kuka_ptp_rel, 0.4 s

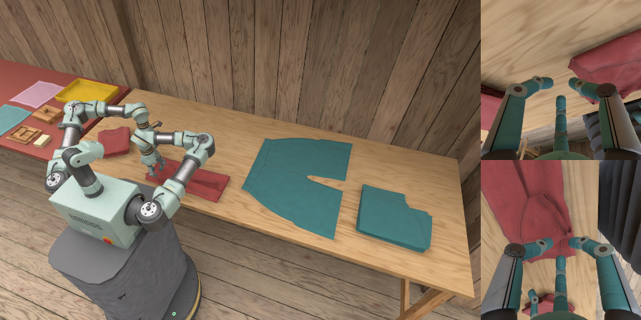R joints 96 11 -86 119 -123 113 113, 362 17 84, 6 0 -100, -75 66 -5, 29, tips 0 -23 147, 20 11 147, -20 11 147. L joints 107 30 -106 99 -103 98 -50, 488 134 83, -7 -1 -100, 9 -100 0, 30, tips 0 23 147, 20 -11 146, -20 -11 147. Torso joints 243. Base. Camera -393 -761 1226, 62 26 -74, 36 -93 -3

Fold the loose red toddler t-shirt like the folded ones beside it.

R: PTP_REL {A1 -1.59, A2 -5.41, A3 -0.08, A4 -2.93, A5 -3.06, A6 1.30, A7 9.87}
R: GRIP(29.9)
L: PTP_REL {A1 -0.93, A2 -3.70, A3 -0.61, A4 -3.47, A5 1.12, A6 -1.16, A7 -14.73}
